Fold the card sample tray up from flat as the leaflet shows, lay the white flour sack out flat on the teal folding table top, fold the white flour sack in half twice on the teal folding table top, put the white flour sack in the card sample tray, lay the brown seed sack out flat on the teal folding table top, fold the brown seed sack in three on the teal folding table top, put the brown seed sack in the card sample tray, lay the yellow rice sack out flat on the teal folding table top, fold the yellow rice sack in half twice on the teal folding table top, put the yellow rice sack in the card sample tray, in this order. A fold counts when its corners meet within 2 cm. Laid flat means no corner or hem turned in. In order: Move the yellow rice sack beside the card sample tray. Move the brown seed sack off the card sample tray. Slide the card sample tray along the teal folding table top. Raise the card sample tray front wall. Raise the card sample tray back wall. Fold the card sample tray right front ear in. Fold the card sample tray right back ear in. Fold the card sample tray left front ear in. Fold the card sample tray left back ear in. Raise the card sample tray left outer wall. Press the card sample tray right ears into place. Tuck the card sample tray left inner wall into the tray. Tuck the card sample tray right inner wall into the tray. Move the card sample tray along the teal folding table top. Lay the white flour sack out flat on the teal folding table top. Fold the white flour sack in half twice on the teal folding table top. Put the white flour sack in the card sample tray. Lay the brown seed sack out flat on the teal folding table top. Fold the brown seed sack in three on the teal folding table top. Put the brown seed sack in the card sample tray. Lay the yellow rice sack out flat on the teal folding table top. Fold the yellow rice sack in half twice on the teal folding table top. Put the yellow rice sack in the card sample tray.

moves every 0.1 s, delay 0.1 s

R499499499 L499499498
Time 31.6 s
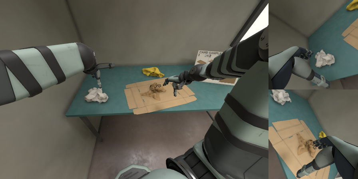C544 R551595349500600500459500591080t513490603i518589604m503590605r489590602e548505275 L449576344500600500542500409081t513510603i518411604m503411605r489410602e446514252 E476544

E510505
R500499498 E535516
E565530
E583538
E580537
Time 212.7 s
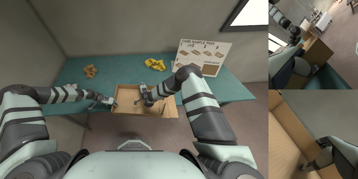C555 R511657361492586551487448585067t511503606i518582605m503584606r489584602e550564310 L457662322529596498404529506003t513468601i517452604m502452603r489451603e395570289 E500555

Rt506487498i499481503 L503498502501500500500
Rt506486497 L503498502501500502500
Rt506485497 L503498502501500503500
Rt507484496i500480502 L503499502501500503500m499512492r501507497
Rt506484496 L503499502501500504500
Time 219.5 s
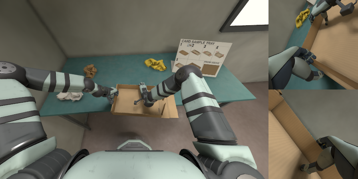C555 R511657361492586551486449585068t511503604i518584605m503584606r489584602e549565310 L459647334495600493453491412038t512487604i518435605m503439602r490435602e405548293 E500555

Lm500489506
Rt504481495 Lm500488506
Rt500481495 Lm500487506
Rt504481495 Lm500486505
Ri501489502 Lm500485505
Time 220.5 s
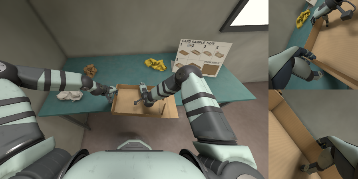C555 R511657361492586551486449585068t511502604i517583605m503584606r489584602e550564310 L459641333495599491453490412046t512487604i518435605m503422609r489434603e404545290 E500555

Rt502482496 L500482498m500511497
Lm500509497
Rt503481495 Lm500504499
hold
Rt502481495
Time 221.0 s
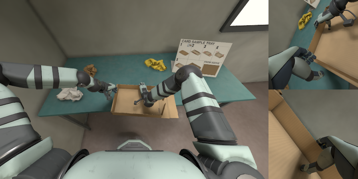C555 R511657361492586550486449585068t511502604i518583605m503584606r489584602e550564310 L459634333495599490453489412040t512487604i518435605m504434605r490434603e403540286 E500555

Rt504481495
Rt503481495 L501501500
Rt502481496i501491503
Rt503481495
hold
Rt503482495 L501500500
Rt503478493i500493501m500507498r500510498 Lt500501500i500499500m500499500r500499500
R500510491t503469489i500505497m500514495r500514496 L503499501501508500500t500505500i500495500m500496500r500496500
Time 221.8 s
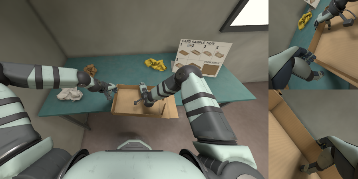C555 R511657361492586551487448585071t511501604i518586605m503584606r489584602e550564310 L459635333495599490453489412040t512487604i518435605m504434605r490434603e403540287 E500555

R500502492t503463485i500509494m500516493r500515494 L505499502502519498500t500508500i500492500m500492500r500492500
R501494495t501461480i501516489m500514492r500512493 L505499503503525497500t500510500i500490500m500490500r500490500
R501488497t502467477i500517488m500512492r500510492 L505499503503527497500t500511500i500489500m500489500r500489500
R500480500t498483485i500516489m500511492r500510492 L506498502503526497500t500512500i500489500m500489500r500489499
R500479499t498493492 L506498501503526497500t500511500i500489500m500489500r500490499
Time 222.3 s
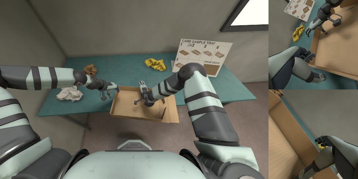C555 R511654359492587549485451586080t515474596i518600596m503604596r489604594e552561309 L461634334496600495426494433062t512497604i518423605m503423605r490423603e400543285 E500555

R507480495499499500500t497498496 L509499500503522498500t501509499i500492499m500491500r500491500
R516481490497499499500 L513502500502516498500
R527483483494498499500 L517504499501509499500
R535483477491497499500e519463485 L521505497t500501500e512506512
R538483474490497498500 L523504497e513506512
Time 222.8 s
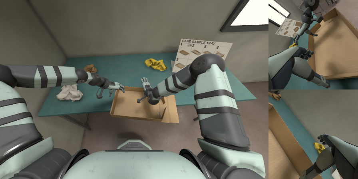C555 R518644355492589544483455588080t513469589i518610590m503611591r489611588e558548305 L467635335499600500407499463081t513510603i518412604m503411605r490410602e402545288 E500555

R539484474490497498500 L524505497
R539484474490497498500 L523505497
R538483474490497498500 L523506497
R537484474490497498500 L523506498
R537484474490496498500 L523506497
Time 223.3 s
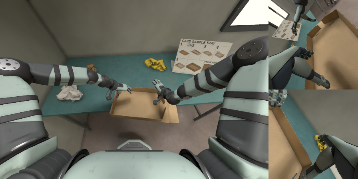C555 R538634341494596527476473593080t512468589i518610590m503611591r489611588e573530293 L479638334499600500407499463081t513511603i518411604m503411605r490410602e410546294 E500555

R530487478492497498500 L521511497
R521490484494498499500 L519520497
R512495491496499499500 L517532499
R504498497 L515541499
L511541498e514534512
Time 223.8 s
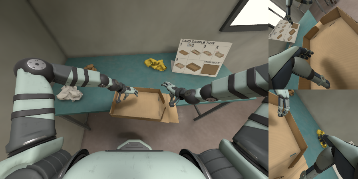C555 R552629331495599514471486595080t512468589i518610590m503611591r489611588e585522279 L490647334499600500407499463081t513511603i518411604m503411605r490410603e419553302 E500555

L507534498
L503527498500500499500
L501523498
L498516498
L496515498m500498501
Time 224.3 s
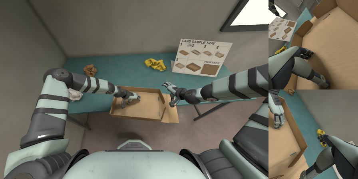C555 R553629331496599513471486595080t512468589i518610590m503611591r489611588e585521279 L495663334501600501407502463081t513511603i518411604m504412604r490410603e425566306 E500555

hold
hold
Lt500497501m500497502
Lt500496501m499496502
Lt500495502
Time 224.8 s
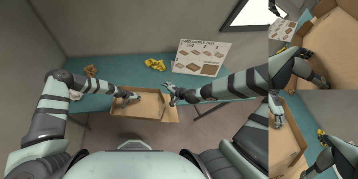C555 R553629332496599513471486595080t512468589i518610590m503611591r489611588e585522280 L495664335502600502407503463081t513513602i518411604m504413604r490410603e425567307 E500555

R500500502 Lm499495502
L496515497t500495502m499495502
Lt500494502m499494502
hold
hold
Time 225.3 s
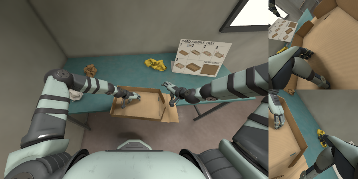C555 R553629332496599513471486595080t512468589i518610590m503611591r489611588e585522280 L495663335503600502407503463081t513512603i518411604m504412605r490410603e425567307 E500555

L493515502497499504500m498494501
L490515508497497504500t500495502m498493501
L488515512498496504500
L486515513498496504500
L484515514499497503500t492495501m496502501
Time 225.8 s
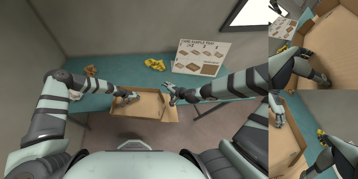C555 R553629332496599513471486595080t512468589i518610590m503611591r489611588e584522281 L494663338502600501408502460081t519511603i518411604m506404605r490410603e424567307 E500555

L483515515499497503500m495505501
L482515514499496502500t487494501m495507501
L482514514500496502500t485494501m495510502
L482514513500496502500t490494502m497510502
R499500501 L483514512t494490503i499503501m499512502
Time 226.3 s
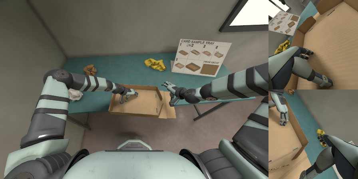C555 R552629332496599513471486595080t512468589i518610590m503611591r489611588e584522281 L489664344500600500411501455081t519512603i518411604m504401604r490410603e423567307 E500555

L486514507499498501500t496484504i499506502m499514503
Lt496483504
Lt495487504m498511503
Lt494490502i500503501m498510502
R500502503499498499500 Lt494494502i500501500m498509502
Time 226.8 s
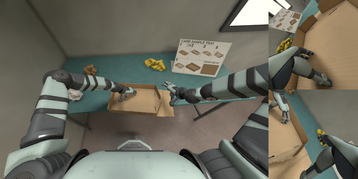C555 R553629332496599513471486595080t512468589i518610590m503611591r489611588e584522280 L487664347501600500412501453081t519511603i518413605m505403603r490410603e423568306 E500555

R511512511497489498500 Lt494495502
R523522519496479497500 Lt494496502i499500500m498508502
R529527522495474497500 Lt494496501
R528528522494473497500 L492514500t494497501i499500500
R524528520495476497500
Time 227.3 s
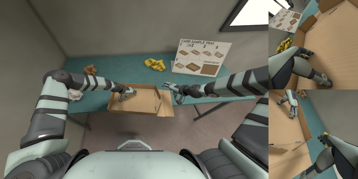C555 R561637338497600507447493584080t512468589i518610590m503611591r489611588e590530284 L487664347501600501412501453081t519512603i518412605m505405603r490410603e422568306 E500555

R518529516496481498500 Lm499506502
R510531509498489499500
R501531502
R494528497 Lt493496501
R489524494500499500500
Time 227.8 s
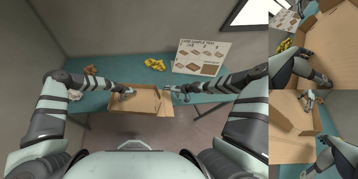C555 R570653344500600500425500566080t512468589i518610590m503611591r489611588e592547293 L487664347501600501412501453081t519513602i518412605m505405603r490410603e422568306 E500555

R479514491500495500500
R470503491500491499500 Lt493495502
R464499497500489499500 Lt494492503i499501501m498507503
R463499506500489500500 Lt494491503
R467501514499491500500 Lt494493502m498507502
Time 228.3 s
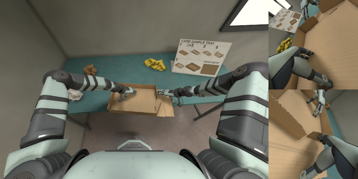C555 R558660341500600500417500556080t512468589i518610590m503611591r489611588e586550298 L487664347501600501412501453081t519513603i518412605m505405603r490410603e422568306 E500555

R471501520499493500500 Lt493494502
R474501524 Lt493495501
R480500522 Li500499500
R501496502r500501499
R523491481 Lt493496502m498506502
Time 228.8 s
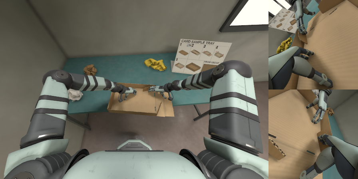C555 R544660350500600499412500548080t512468589i518610590m503611591r489610588e576554304 L487664347502600501412502453081t519513602i518413605m505405603r490410603e422568306 E500555

R534484477501501500500r500501499
R535479483500502500500
R533475491500503500500
R531473494500504500500e520480478 Lt494493502i499501500
R522481482e517481478 Lt494491503i499502501m498507503
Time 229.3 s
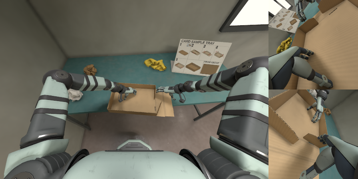C555 R560650342500600501414499550080t512468589i518610590m503611591r489611587e586544296 L487664347501600501412501453081t519513602i518412605m505405603r490410603e422568306 E500555

R512490468499502500500e513483480
R506496459 Lt494492502m498507502
R503499455500501499500 Lt494494502i500501500
R502500452500502499500 Lt494495502
R502501454
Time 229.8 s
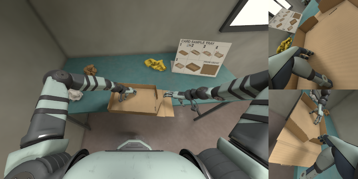C555 R568645324500600501416499553080t512468589i518610590m503611591r489611587e594535284 L487664347501600501412501453081t519513603i518413605m505405603r490410603e423568306 E500555

R501506461499501500500 Li499500500
R500512471 Lt494496501m498506502
R500522485
R498530498
R494528508500496500500 Lt494495501
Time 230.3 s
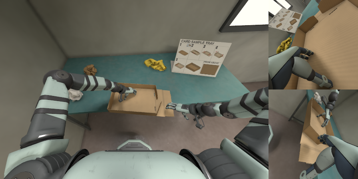C555 R569651306500600500417500555080t512468589i518610590m503611591r489611587e600537280 L487664348501600501412501453081t519513602i518412604m505405603r490410603e423568307 E500555

R490521516500492500500 Lt494493502m498507502
R484511524500487500500 Lt494491503i500502501
R479503529500482500500 Lt494489503i500503501m498508502
R472500527500479500500
R467500520500479500500 Lt494491503
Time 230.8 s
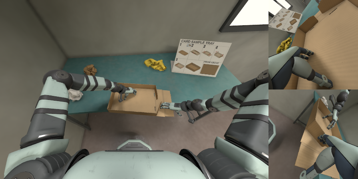C555 R563660315500600500407500538080t512468589i518610590m503611591r489611587e595547291 L487664347501600501412501453081t519513603i518413605m505405603r490410603e422568306 E500555

R465500510500481500500 Li500502501
R464500500500484500500
R466500490500488500500 Lt494492502i500501500m498507502
R474500485500493500500i499501499
R497497495500500500500 Lt494490503i499502501
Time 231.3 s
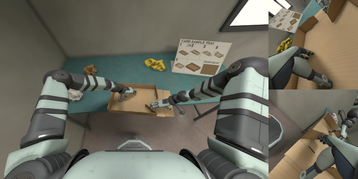C555 R545660318500600500400500506080t512468589i518609590m503611591r489611587e581547300 L487664347501600500412501453081t519513603i518413605m505405603r490410603e423568306 E500555

R521492509500507500500 Lt494491503
R531489513500510501500i501501500 Li499502501
R531487507500511503500 Lt494493502i500501501
R529483497502513506500i501500500 Lt494494502
R528479487503514508500e538490464 Lt494492502
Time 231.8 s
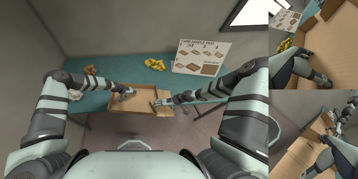C555 R554656319498600501401497517080t512468589i518611589m503611591r489611587e588544295 L487664347501600500412501453081t519513603i518413605m505405603r490410603e423568306 E500555

R527478483503515509500 Lt494491503i500502501m498508503
R524480484502514508500
R514488490501508505500 Lt494493502i500501500m498507502
Lt494494502i499500500
Lt494495501
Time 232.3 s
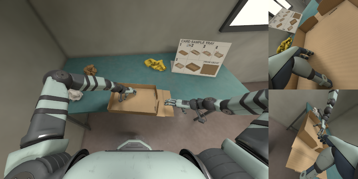C555 R567645312484598507410482539080t512468589i518610589m503611591r489611587e604540278 L486664348501600501412501453081t518512603i518413605m505405603r490410603e422568307 E500555

Lm498506502
R499500501 Lt494494502i500501500
Lt495490503i500503501m498508503
Lt495485504i500505502m499509503
R498500501 Lt495488503i500504501
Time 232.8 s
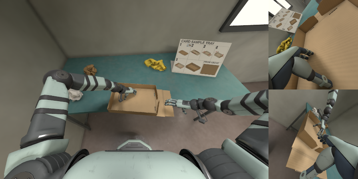C555 R567646312484598507410483539080t512468589i518610589m503611591r489611587e604540277 L487664347501600501412501453081t518513603i518412605m505405603r490410603e422568306 E500555

L492514499t494490503i500502501m498508502
R498500501 Lt494492502i500501500
Lt494494502m498507502
Lt494495501i499500500
Re496499504 Lt494495501
Re486497515 Lt494496501m498506502
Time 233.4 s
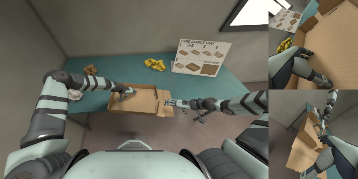C555 R567645312484598507410483539080t512468589i518610589m503611591r489611587e604540277 L487664347501600501412501453081t518513603i518412605m505405603r490410603e422568306 E500555

R499500501500501500500e479498523 Lt495494502
Re477501525 Lt495490503i500503501m498508502
Re476503525 Lt495489503
Re475506525 Lt495491503
R502500499500502501500e481509519 Lt495492502i500502500
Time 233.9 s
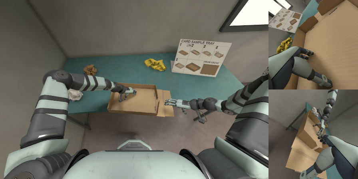C555 R567645312484598507410482539080t512468589i518610589m503611591r489611587e593539288 L487664347501600501412501453081t518512603i518413605m505405603r490410603e422568306 E500555

R516497489504509506500e512511497
R532494479508517510500e544513470 Lt495493502i500501500m498507502
R539495473509521513500e557517453 Lt494494502
R535499475509519514500 Lt494495502i500500501
R526513481508507513500 Lt495496501m498506502
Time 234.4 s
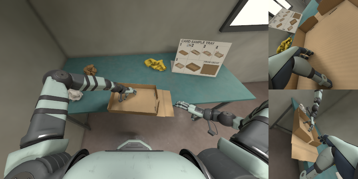C555 R580643303472593523426464557080t512468589i518610589m503611591r489611587e604546282 L486664347501600501412501453081t518513603i518412604m505405603r490410603e422568306 E500555

R517526486507495510500
R510527492505491507500 Lt495493502i500501500m499507502
R505523495504491505500 Lt495488503i500503501m499508502
R502520497503492504500 Lt495483505i500505502m499510503
R501520498503492504500
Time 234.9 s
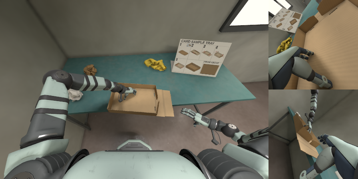C555 R587655297455585529429447546080t512468589i518610589m503611591r489611587e619567264 L486664347501600501412501453081t518513602i518413605m505405603r490410603e422568306 E500555

R500520498502493503500 Lt495485504
R500520499 Lt495487503i499504501m498509502
R498519502501499500500 Lt495490503i499503501
R497519502 Lt495492502i500501500m498508502
R495524501500500501500 Lt495494502i500501500
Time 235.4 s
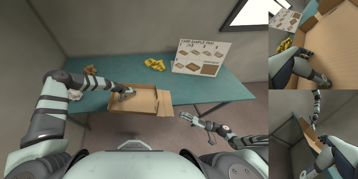C555 R588666296450582528428443539080t512468589i518610589m503611591r489611587e622581255 L486664348501600501412501453081t518512603i518413605m505405603r490410603e422568306 E500555

R492530501 Lm499507502
R489532500e489536505
R487529501e489531502 Lt495494502i500499500
R483521501 Lt495494502
R477509502
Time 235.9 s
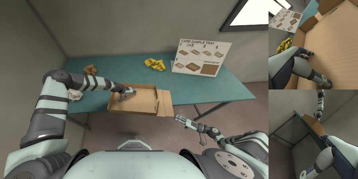C555 R584681296449582528428442539080t512468589i518610589m503611591r489611587e617598258 L486664348501600501412501453081t518512603i518413605m505405603r490410603e422568306 E500555

R474501503
R473499502
R473499502 Lt495495501
R473499502
R477495502 Lt495494502
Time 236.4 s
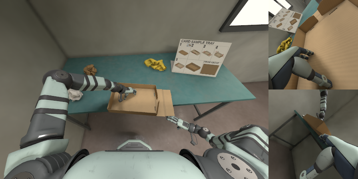C555 R570682297450582528428442539080t512468589i518610589m503611591r489611587e615597264 L486664348501600501412501453081t518513603i518413605m505405603r490410603e422568306 E500555

R484490502 Lt495490503i500502501m498508502
R490485502499499499500 Lt495486504i499505502m498509503
R493483503499498498500 Lt495487503i499504501
R494482504499496497500 Lt495489503i500503501m498508503
R495482506498494496500m501503498 Lt496492502i500501500m499507502
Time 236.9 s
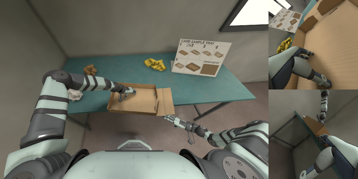C555 R564677298451583527427444539080t512468589i518610589m503607593r489611587e616590266 L486664348501600501412502453081t516512603i517415605m504405604r490410603e422568306 E500555

R495482508497493495500m501505497 Lt496493502i500499500
R495483511497493494500m501506496e503471503 Lt496494502m499506502
R496485513497493493500m500506496e501474505 Lt496495502i500499500
R496486514497492492500m499507496 Li500499500
R497487515497491492500m499506496
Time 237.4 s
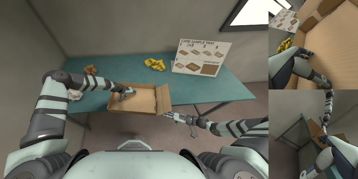C555 R562668302457589517417454532080t512468589i518610589m505609592r489611587e618576268 L486663348501600501412502452081t516513603i517413605m504405604r490410603e422568306 E500555

R497487516497491492500m498506496 Lt496495502i500499500
R496488516497492492500 Lt496493502i501500500
R495490516498492492500 Lt497492502i500501500m499507502
R494491517498491492500 Lt496493502
R493492517498491492500 Lt497494502i500500501m499506502
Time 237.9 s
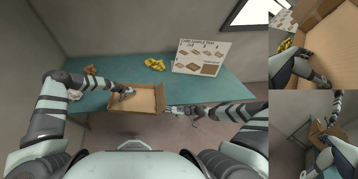C555 R561662309469595507407468519080t512468589i518610589m504612590r489611587e613564277 L486663348501600501412502452081t516513603i517413605m504405604r490410603e422567306 E500555

R493492517499492493500 Lt497495502
R493492518499492493500m499502499 Li500499500
R494494514499493494500m498501499
R496497508m498501499
Rm498501499 Lt496493502i500501500
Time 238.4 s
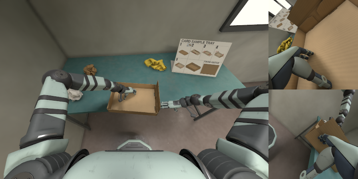C555 R559659317479598502402479506080t512468589i518610589m504611590r489611587e605557286 L486663348501600501412502452081t516513603i517412605m504405604r490410603e422567306 E500555

Rm498502500 Lt496492502m499507502
Rm499502500
R495495502t500503503i500496503m500497503r500496503 Lt496493502m499506502
R490486502499500498500t500507506i500493506m500493506r500493506 Lt496494502i500500501
R486479502499500496500t500510508i500490508m500491507r500490508 Lt496495502
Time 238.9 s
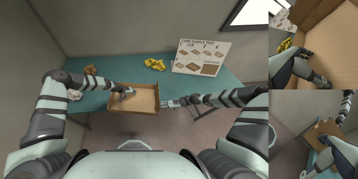C555 R558657317479598502402479506080t512470590i518608591m503608593r490609589e604556286 L486663348501600501412502452081t516513602i517413605m504405603r490410603e422567306 E500555

R485477502500501496500t500510507i500489508m500491507r500490508 Li500499500
R484476502500501497500i500490507m500493506r500490507 Lt497494502i501500500
R484477502499500497500t500505503i500491506m500493505r500491506 Lt497492502
R483482503t500505502i500492504m500494502r500491503 Li500501500m499506502
R482490503500500502500t500506504i500492502m500493501r500491501e499497500
